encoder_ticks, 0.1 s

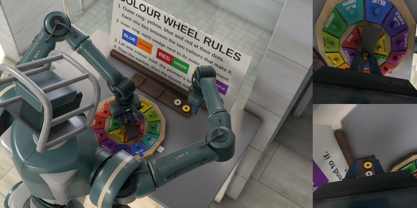R joints 98 36 -106 79 -82 80 -48, 544 -212 65, 0 0 -100, -100 1 0, 38. L joints 110 9 -114 110 -78 65 155, 342 -15 56, 0 0 -100, -87 50 0, 25. Torso joints 357. Base. Camera -296 -528 1401, 47 28 -83, 56 -83 4
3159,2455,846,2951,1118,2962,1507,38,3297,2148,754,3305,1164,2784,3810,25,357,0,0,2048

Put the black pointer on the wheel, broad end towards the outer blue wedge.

3159,2455,846,2951,1118,2962,1507,38,3296,2150,754,3305,1164,2783,3809,44,357,0,0,2048
